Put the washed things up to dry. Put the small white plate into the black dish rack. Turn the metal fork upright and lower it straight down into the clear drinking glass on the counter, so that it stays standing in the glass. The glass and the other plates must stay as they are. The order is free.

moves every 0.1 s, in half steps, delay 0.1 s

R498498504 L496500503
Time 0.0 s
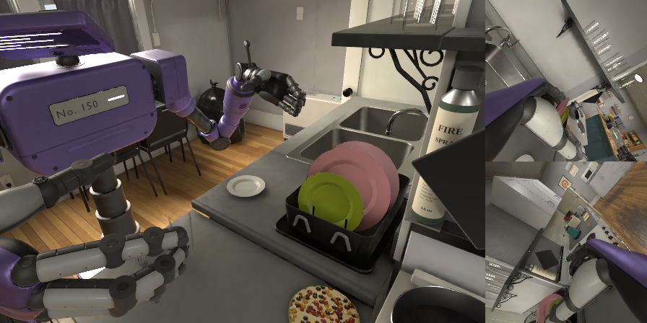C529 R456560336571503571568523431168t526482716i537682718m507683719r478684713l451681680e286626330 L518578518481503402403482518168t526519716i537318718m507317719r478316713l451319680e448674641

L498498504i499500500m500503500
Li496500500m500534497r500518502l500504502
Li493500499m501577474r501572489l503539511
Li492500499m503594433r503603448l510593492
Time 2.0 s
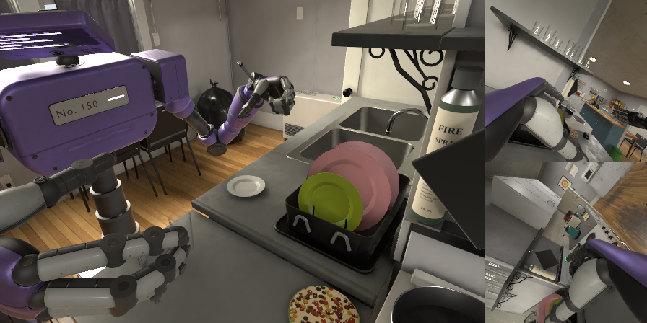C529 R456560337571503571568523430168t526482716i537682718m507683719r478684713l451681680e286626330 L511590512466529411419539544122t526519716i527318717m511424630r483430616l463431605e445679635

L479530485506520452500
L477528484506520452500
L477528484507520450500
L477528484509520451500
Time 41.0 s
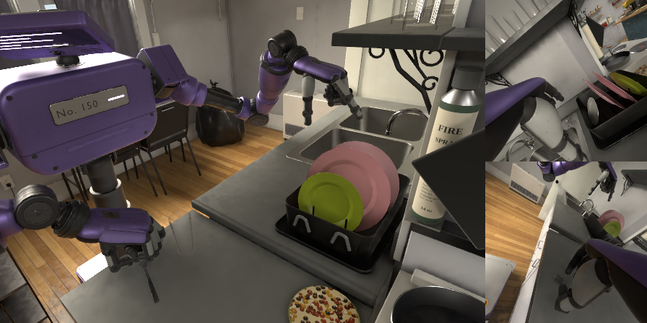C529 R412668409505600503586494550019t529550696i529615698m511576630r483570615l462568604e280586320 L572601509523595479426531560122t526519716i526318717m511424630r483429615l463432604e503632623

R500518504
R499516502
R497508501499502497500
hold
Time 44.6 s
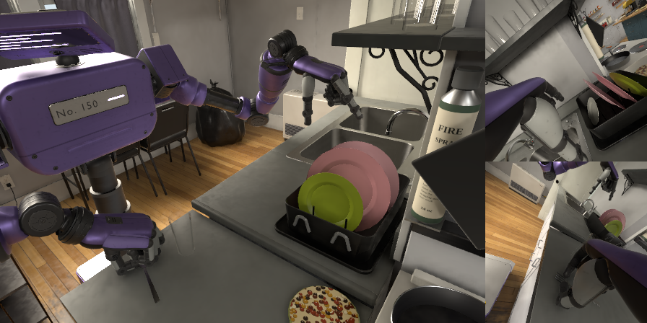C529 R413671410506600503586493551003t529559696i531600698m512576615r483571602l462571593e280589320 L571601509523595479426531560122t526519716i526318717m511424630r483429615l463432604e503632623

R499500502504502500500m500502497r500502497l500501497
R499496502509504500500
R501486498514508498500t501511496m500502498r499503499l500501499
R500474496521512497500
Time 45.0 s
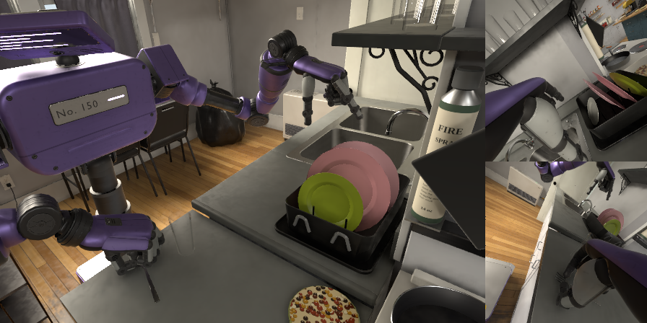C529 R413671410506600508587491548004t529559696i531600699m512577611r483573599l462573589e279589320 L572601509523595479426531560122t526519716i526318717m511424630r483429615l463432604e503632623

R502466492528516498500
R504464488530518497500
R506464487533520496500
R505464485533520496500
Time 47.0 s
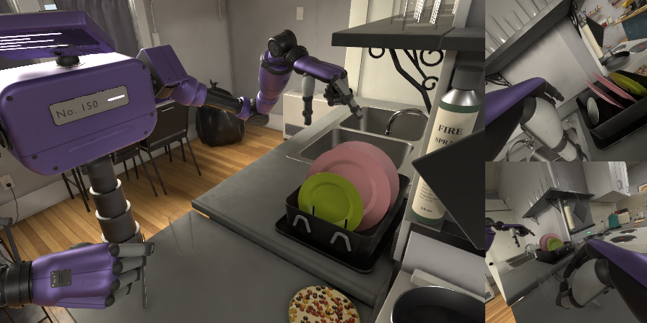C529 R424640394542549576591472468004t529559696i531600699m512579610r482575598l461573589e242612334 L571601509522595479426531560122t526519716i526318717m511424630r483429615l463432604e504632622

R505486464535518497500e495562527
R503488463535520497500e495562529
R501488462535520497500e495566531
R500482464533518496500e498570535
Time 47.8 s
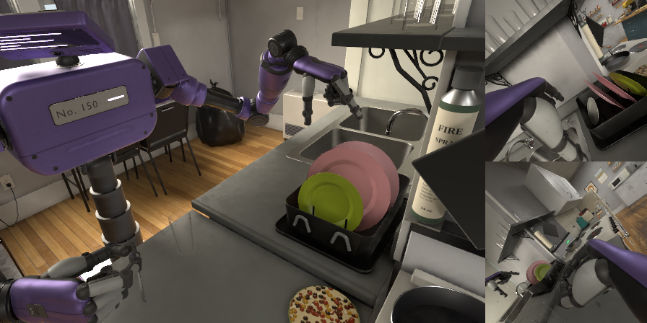C529 R427627378566509575575494435004t529559696i531600699m512579610r482575598l461573589e231628346 L571601509522595479426531560122t526519716i526318717m511424630r483429615l463432604e504632622

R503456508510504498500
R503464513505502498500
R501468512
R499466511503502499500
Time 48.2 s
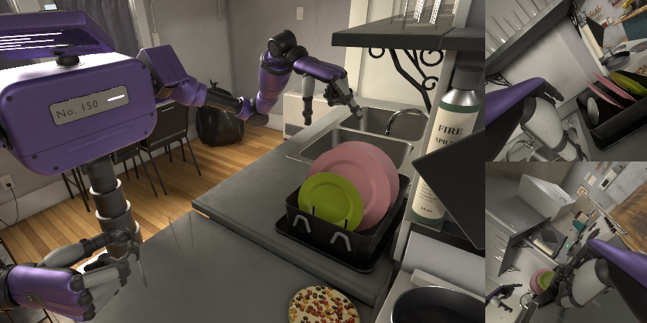C529 R428618379569501572572499431004t529559696i531600699m512579610r482575598l461573589e232619341 L572601509523595479426531560122t526519716i526318717m511424630r483429615l463432604e503632623

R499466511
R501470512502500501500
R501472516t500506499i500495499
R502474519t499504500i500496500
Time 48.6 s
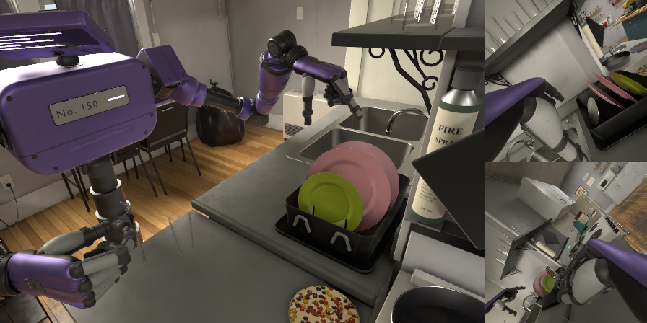C529 R429611382570500572572500430000t531568693i533591694m512579610r482575598l461573589e234608336 L571601509523595479426531560122t526519716i526318717m511424630r483429615l463432604e503632623

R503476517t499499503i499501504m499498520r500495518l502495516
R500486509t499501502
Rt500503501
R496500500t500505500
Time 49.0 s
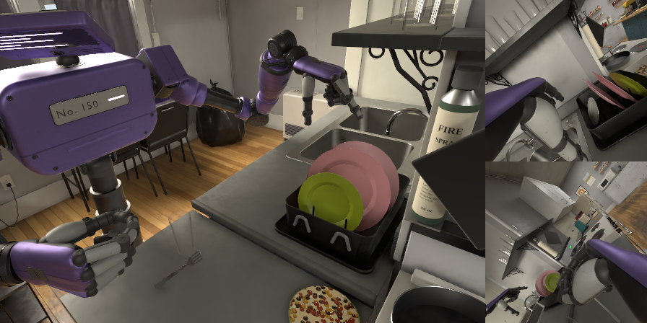C529 R430608384570500572572500430000t529568696i532593698m511576627r482570614l463568603e236601333 L572601510523595479426531560122t526519716i526318717m511424630r483429615l463432604e503632623

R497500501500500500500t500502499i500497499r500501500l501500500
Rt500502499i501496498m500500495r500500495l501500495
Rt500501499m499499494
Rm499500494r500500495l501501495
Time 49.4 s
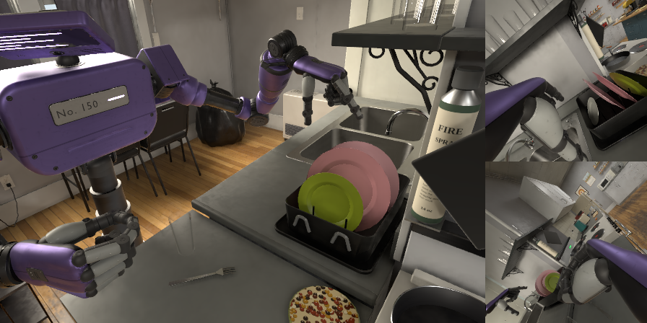C529 R430608384570500572572500430000t529569696i532592698m511576626r483570613l463568602e236601333 L572601509523595479426531560122t526519716i526318717m511424630r483429615l463432604e503632622

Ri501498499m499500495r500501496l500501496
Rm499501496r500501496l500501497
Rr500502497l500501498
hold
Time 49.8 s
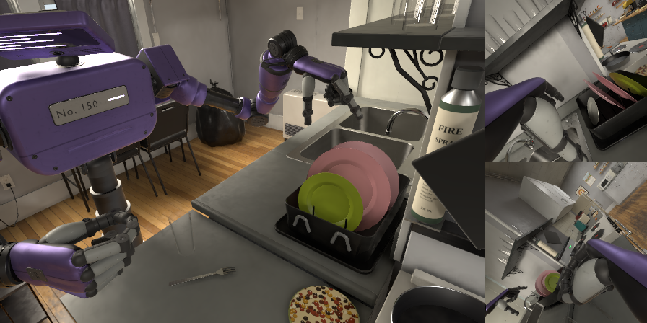C529 R430608384570500572572500430000t529569696i533592698m510576620r483571608l463570597e236601333 L572601509523595479426531560122t526519716i526318717m511424630r483429615l463432604e503632622

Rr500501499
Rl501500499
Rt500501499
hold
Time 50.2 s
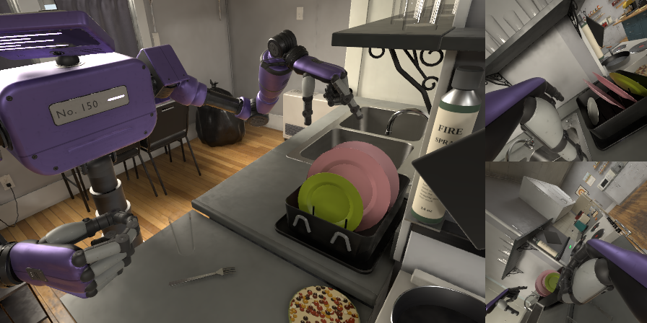C529 R430608384570500572572500430000t529569696i533592698m510577619r483572607l463570596e236601333 L572601509523595479426531560122t526519716i526318717m511424630r483429615l463432604e503632622

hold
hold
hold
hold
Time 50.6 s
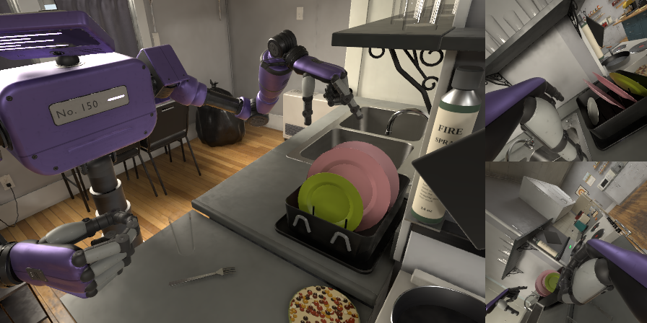C529 R430608384570500572572500430000t529569695i533592698m510577619r483572606l463570596e236601333 L571601509523595479426531560122t526519716i526318717m511424630r483429615l463432604e503632622

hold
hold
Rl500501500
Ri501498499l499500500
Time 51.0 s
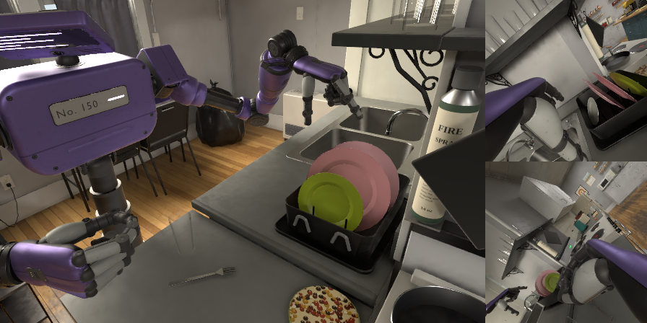C529 R430608384570500572572500430000t529569695i533592698m510577619r483572606l463570596e236601333 L571601509523595479426531560122t526519716i526318717m511424630r483429615l463432604e503632622

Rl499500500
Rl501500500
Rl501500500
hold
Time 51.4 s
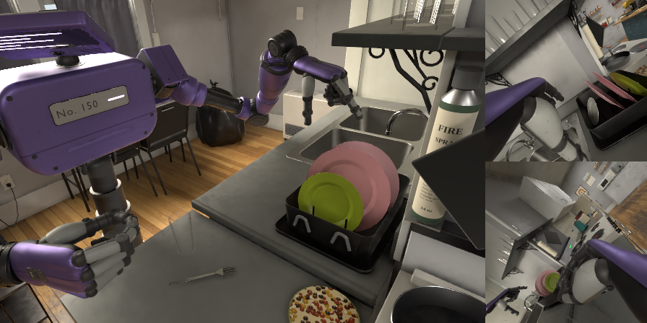C529 R430608384570500572572500430000t530569695i534592698m510577619r483572606l462570596e236601333 L571601509523595479426531560122t526519716i526318717m511424630r483429615l463432604e503632622

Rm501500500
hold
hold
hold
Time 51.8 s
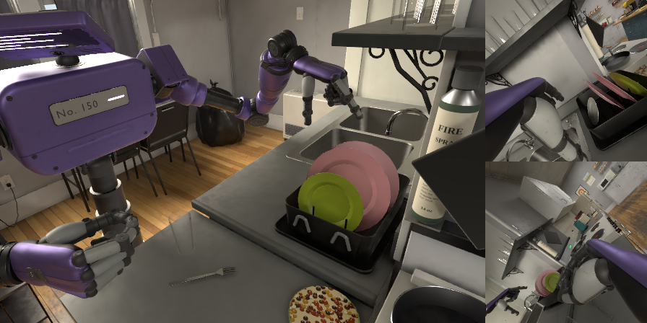C529 R430608384570500572572500430000t530569695i534592698m510577619r483572606l462570596e236601333 L571601509523595479426531560122t526519716i526318717m511424630r483429615l463432604e503632622

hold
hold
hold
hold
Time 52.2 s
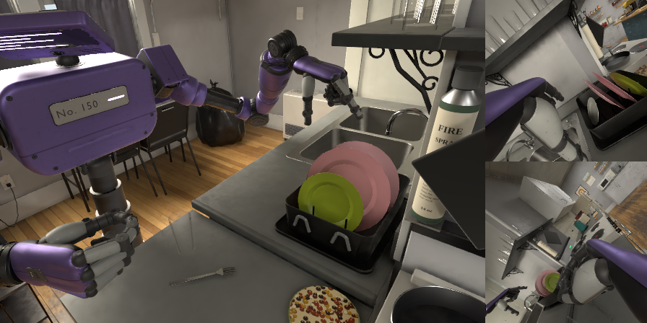C529 R430608384570500572572500430000t530569695i534592698m511577619r483572606l462570596e236601333 L571601509523595479426531560122t526519716i526318717m511424630r483429615l463432604e503632622

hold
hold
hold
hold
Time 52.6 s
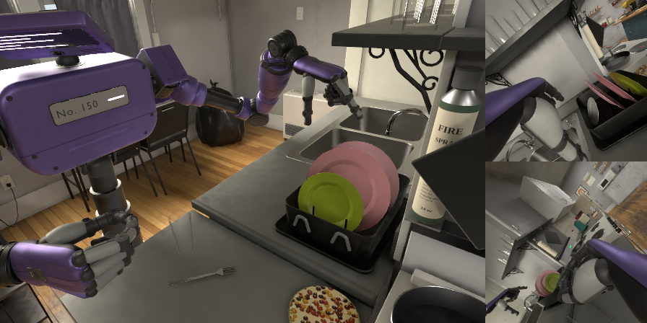C529 R430608384570500572572500430000t530569695i534592698m511577619r483572606l462570596e236601333 L571601509523595479426531560122t526519716i526318717m511424630r483429615l463432604e503632622

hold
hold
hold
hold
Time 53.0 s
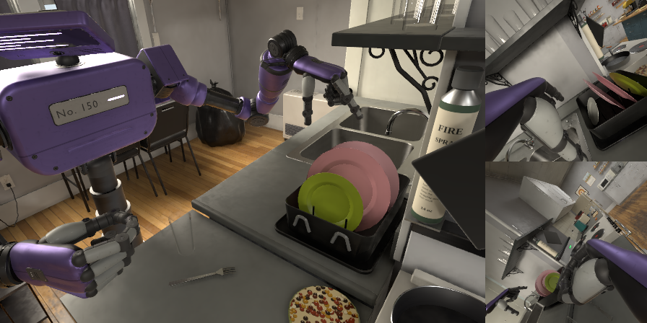C529 R430608384570500572572500430000t530569695i534592698m511577619r483572606l462570596e236601333 L571601509523595479426531560122t526519716i526318717m511424630r483429615l463432604e503632622

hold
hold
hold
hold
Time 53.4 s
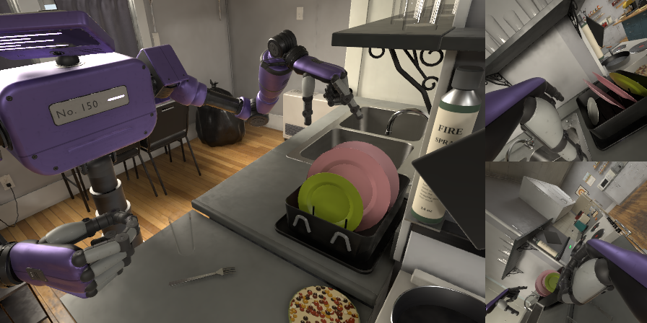C529 R430608384570500572572500430000t530569695i534592698m511577619r483572606l462570596e236601333 L571601509523595479426531560122t526519716i526318717m511424630r483429615l463432604e503632622

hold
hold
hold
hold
